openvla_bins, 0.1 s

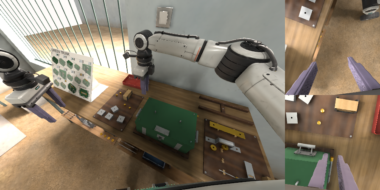R 15 -26 545, 4 71 71, 44 -65 62, 23. L -407 81 453, 0 70 71, 6 71 -70, 76. Base. Head -6 46. Camera 1323, 0 -70 -72

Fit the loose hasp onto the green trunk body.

128 128 128 128 128 128 45 128 128 128 128 128 128 151 128 128 128 128 128
